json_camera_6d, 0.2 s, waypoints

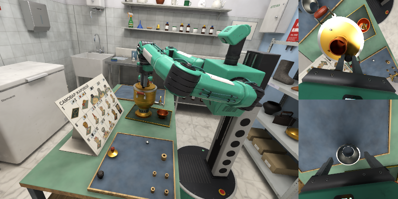R -39 -80 1176, -7 89 44, 97 16 -16, 102. L -35 -95 851, -8 89 45, 57 41 -71, 24. Base. Camera 541, 8 -89 -44
{"right": {"position": [-0.039, -0.080, 1.176], "rotation": [0.211, -0.417, 0.884, 0.975, 0.158, -0.158], "gripper": 0.102}, "left": {"position": [-0.035, -0.095, 0.851], "rotation": [0.818, -0.198, 0.540, 0.570, 0.410, -0.712], "gripper": 0.024}, "base": [0.000, 0.000, 0.000]}

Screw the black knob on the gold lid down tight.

{"right": {"position": [-0.039, -0.080, 1.176], "rotation": [0.219, -0.417, 0.882, 0.973, 0.154, -0.169], "gripper": 0.102}, "left": {"position": [-0.035, -0.095, 0.851], "rotation": [0.889, -0.142, 0.436, 0.452, 0.432, -0.780], "gripper": 0.028}, "base": [0.000, -0.001, 0.000]}
